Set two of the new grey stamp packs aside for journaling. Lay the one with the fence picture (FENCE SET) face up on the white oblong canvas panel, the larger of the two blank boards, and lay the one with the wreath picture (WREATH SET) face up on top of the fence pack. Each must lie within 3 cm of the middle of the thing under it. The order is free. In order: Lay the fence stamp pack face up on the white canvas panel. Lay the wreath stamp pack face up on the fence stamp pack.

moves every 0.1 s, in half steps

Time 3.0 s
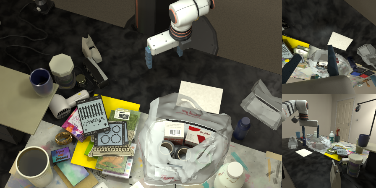C563 R525822448500600500591500542096e512787511

R501498503
R490494490496500498500
R468488471490502497500
R448482456487504495500
R437476448485504494500
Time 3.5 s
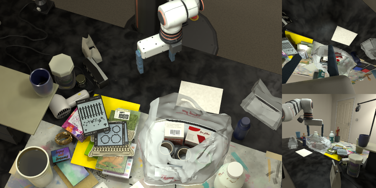C563 R516819440503600493592500540096e505786508

R431470442482504495500
R427464442480506494500
R426460444479506493500
R422456447479506493500
R420452450479506493500
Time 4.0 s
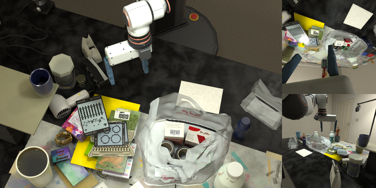C563 R495809424509596475593501536096e484779502

R422448456479506493500
R423444461480508494500
R424444464480508494500
R430446469480506494500
R440450477484506496500
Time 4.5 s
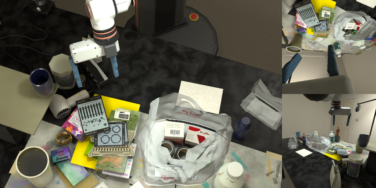C563 R474794413513590458595500530096e463767501

R450456482487506495500
R462464486488506496500
R475476491
R492488498
hold
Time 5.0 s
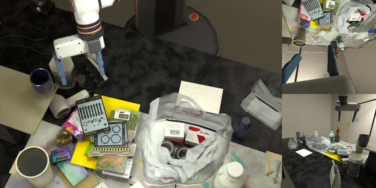C563 R467788410514587452596500527096e456760502

hold
R501500503498500499500
hold
hold
R504504502e503508499
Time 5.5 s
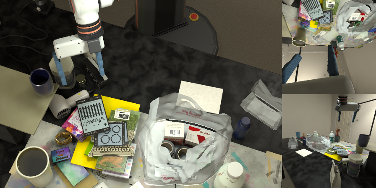C563 R467788410514587452596500527096e456759503

R504514502e503518499
R502524501e501526498
R501534503e501534498
R501542503e500542500
R501548503e502546501
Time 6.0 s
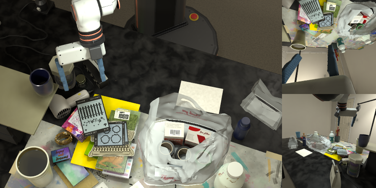C563 R467798410514587452596500527096e456768503

R501552503e502546501
R501546503e502544501
R502540501e501542498
R502538501e501542498
R501540503e500542500
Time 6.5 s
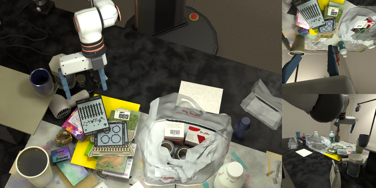C563 R467811410514587452596500527096e456780503

R501540503e500542500
R501540503e501542498
R503542504e501544498
R504544502e502544501
R502540501e503542499
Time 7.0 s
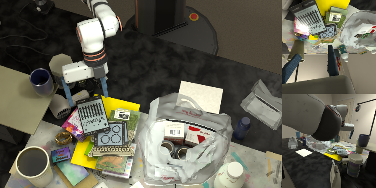C563 R467823410514587452596500527096e456792503

R501538503e501540498
R501540503e500542500
R501542503e500542500
R501540503e501542498
R502538501e501542498
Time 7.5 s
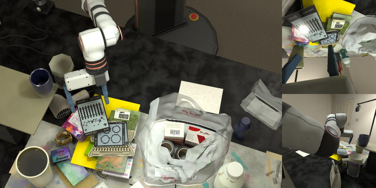C563 R467834410514587452596500527096e456804503

R502538501e501542498
R501538503e501542498
R501532503e499540497
R502522501e501530498
R502512501e501516498
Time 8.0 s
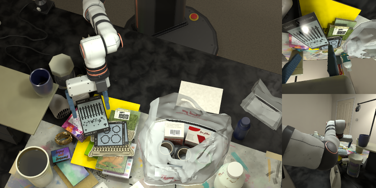C563 R467843410514586452596500527096e456814503

hold
hold
R503520504
R503540504
R501540503
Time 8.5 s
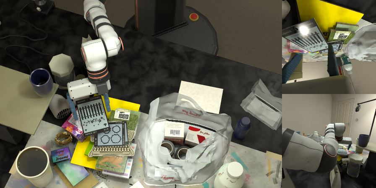C563 R467849410514587452596500527096e456817503

R501532503
R502520501
R502512501
R501508503
hold
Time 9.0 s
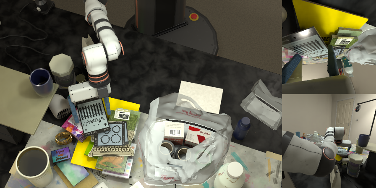C563 R467853411514587452596500527096e457819504

hold
R502500501
hold
hold
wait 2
R503500504
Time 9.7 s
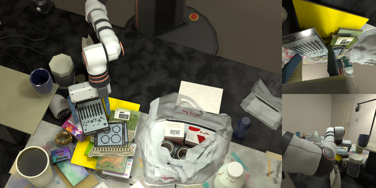C563 R467853410514587452596500527096e457819504

hold
hold
R504498502
hold
hold
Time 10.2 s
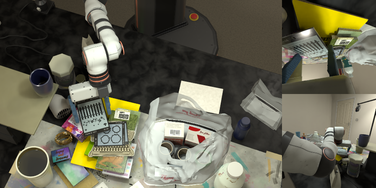C563 R467853411514587452596500527096e457819505

hold
R502500501500500500486
hold
hold
hold
hold
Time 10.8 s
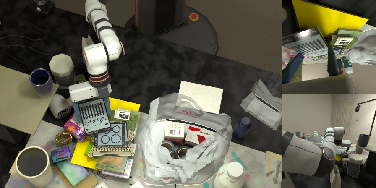C563 R467853411513587452596500527087e457819505

hold
R501496503500500500493
R501488503
R502476501500500500504
R502464501
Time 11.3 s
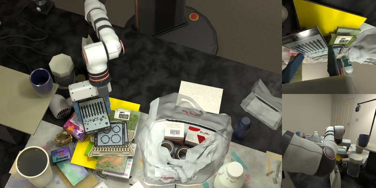C563 R468851411514587452596500527087e456818504

R501460503
R501464503
R500474500
R500488500
hold
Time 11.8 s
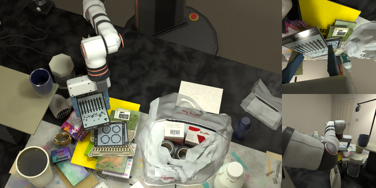C563 R467843411514587452596500527087e456815503

hold
R525486516504500502500
R550474529507498504500
R564466541508498506500
R569464549510498507500
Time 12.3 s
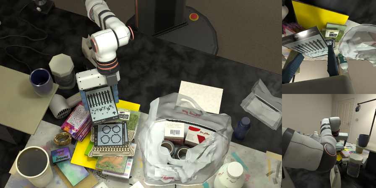C563 R476839416511589455596502527087e457817503

R574476560507496508500
R578488569505494507500
R580504575503488504500
R581516573502482501500
R582528571504478497500
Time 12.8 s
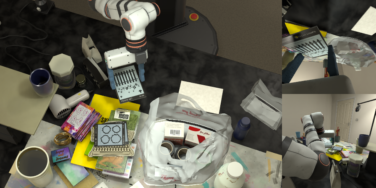C563 R497837434509590457593507535087e462825506

R583534570503472495500
R582536562500468491500
R580534554500466491500
R577532539499464490500
R573532525496462491500
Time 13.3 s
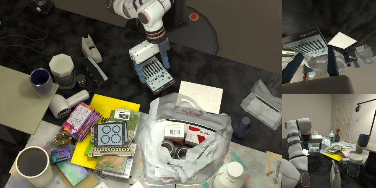C563 R518846450527589463579502561087e477841515

R569530512497464494500
R567528502497464494500
R565524494497464496500
R563522488496466498500
R561516483498466499500
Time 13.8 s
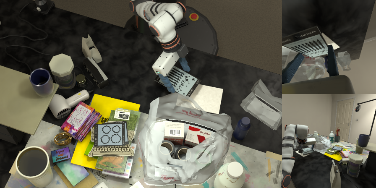C563 R536854450543587473553500585087e498847517

R559512479498466499500
R550508479500470500500
R542504482500474500500
R532500483500480500500
R523498487497486501500
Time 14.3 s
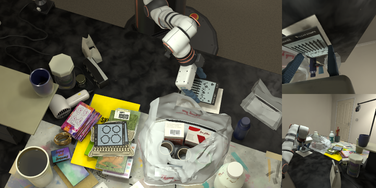C563 R549856444548587487526499596087e510842509

R513498493497492501500
R504498500500498500500
hold
hold
R500498500
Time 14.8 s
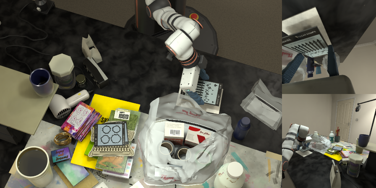C563 R551856443549587489523500597087e511841508

hold
R499508502
R499528502
R500536500
R500534500
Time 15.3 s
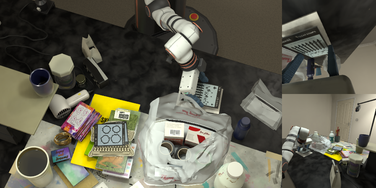C563 R551861443549587489523499597087e510842510

R499524502
R501516503
R501510503
R501504503
R501502503
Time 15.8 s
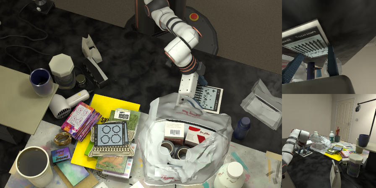C563 R551866443549587489523500597087e510843511

hold
R502500501500500500514
hold
hold
hold
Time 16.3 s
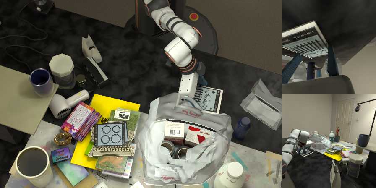C563 R551866443549587488523500597096e510843511

hold
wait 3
R502492505
R501484507
R502472505
R501462503497498501500
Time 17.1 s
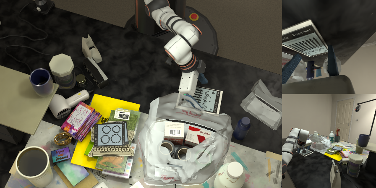C563 R551863444549587488523500597096e510842511

R496464503488492501500
R491470500480484503500
R485472499475480505500
R482470499472478505500
R481470501471480507500
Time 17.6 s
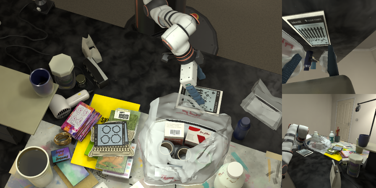C563 R547854443548585479508519598096e509843511

R477470501472480510500
R473470499474480511500
R470470497473482513500
R467472498474482515500
R463472496475482521500
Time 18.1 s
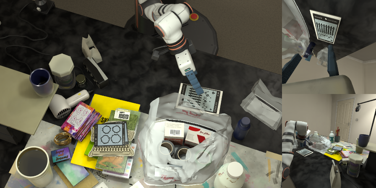C563 R539846442544583464487545588096e503844512

R461474493477484522500
R457474486476486523500
R453474482479488527500
R450472475480490528500
R444474465484492530500
